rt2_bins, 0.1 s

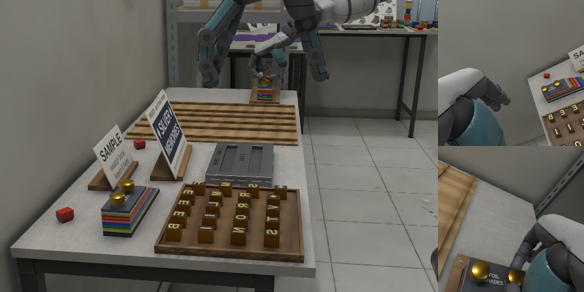R 634 -529 64, 1 2 -100, 96 -28 1, 8, tips 23 37 133, 26 76 135, 9 54 82. L 580 468 292, 0 0 -100, -98 -20 0, 119, tips 22 14 152, 30 -130 154, 6 -130 154. Base. Camera 545 1114 415, 14 -93 -34, -99 -15 0

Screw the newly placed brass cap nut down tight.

0 128 128 128 129 129 95 255 128 128 128 128 128 128 128 128 127 128 128 128 128 128 128 0 128 128 128 128 128 128 128 128 128 128 128 128
